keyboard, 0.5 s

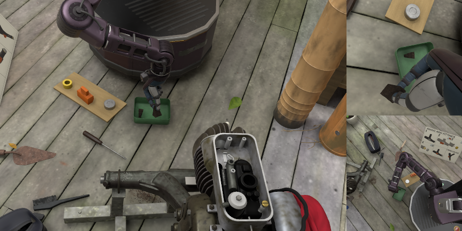R 44 915 801, 32 81 -49, -53 58 61, 0, tips 12 30 104, 13 48 106, 6 37 54, -8 33 49, -17 33 44. Base. Camera 1041, 8 76 64, 99 -11 0

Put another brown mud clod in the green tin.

> f51 w76 i11 q8 j6
